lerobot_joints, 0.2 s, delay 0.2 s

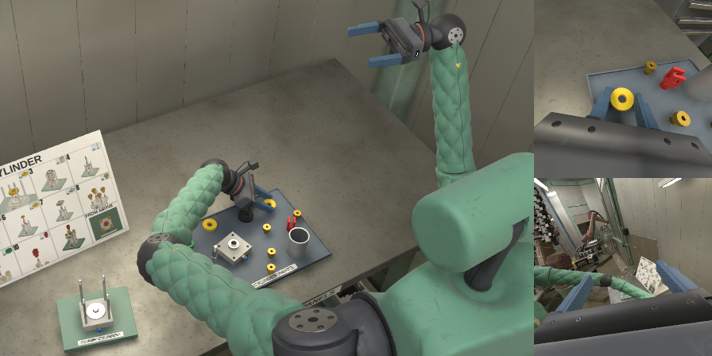R joints 42 18 1 112 -79 86 -24, 731 -162 680, 7 99 -7, 100 -8 -6, 110. L joints 58 15 -83 51 125 -60 85, 867 -72 26, -22 -77 -60, -96 27 0, 39. Torso joints 832. Base. Camera -383 644 1656, 60 -33 -73, -37 -92 12
{"right_j1.pos": 42.2, "right_j2.pos": 17.8, "right_j3.pos": 0.6, "right_j4.pos": 111.7, "right_j5.pos": -78.8, "right_j6.pos": 85.8, "right_j7.pos": -23.7, "right_grip.pos": 100, "left_j1.pos": 57.7, "left_j2.pos": 15.4, "left_j3.pos": -83.5, "left_j4.pos": 51.3, "left_j5.pos": 125.3, "left_j6.pos": -59.6, "left_j7.pos": 84.9, "left_grip.pos": 35, "t1.pos": 832.4, "forward.pos": 0.0, "left.pos": 0.0, "turn_left.pos": 0.0}

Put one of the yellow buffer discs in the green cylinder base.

{"right_j1.pos": 42.2, "right_j2.pos": 17.8, "right_j3.pos": 0.6, "right_j4.pos": 111.7, "right_j5.pos": -78.9, "right_j6.pos": 85.8, "right_j7.pos": -23.6, "right_grip.pos": 100, "left_j1.pos": 57.6, "left_j2.pos": 25.4, "left_j3.pos": -83.6, "left_j4.pos": 65.7, "left_j5.pos": 123.6, "left_j6.pos": -52.8, "left_j7.pos": 92.5, "left_grip.pos": 0, "t1.pos": 832.4, "forward.pos": 0.0, "left.pos": 0.1, "turn_left.pos": 0.0}
